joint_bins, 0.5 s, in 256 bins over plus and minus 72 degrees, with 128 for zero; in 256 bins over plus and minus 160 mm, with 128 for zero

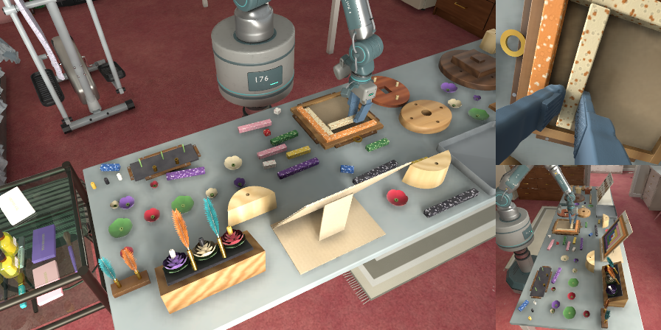R joints -24 42 109 -2 28 -73, 506 193 27, 1 1 -100, -99 -15 -1, 18. Torso joints 161. Base. Camera 1384 -395 860, -67 15 -73, 27 96 -5

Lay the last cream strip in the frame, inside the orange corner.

128 129 128 127 126 130 94 128 128 128 128
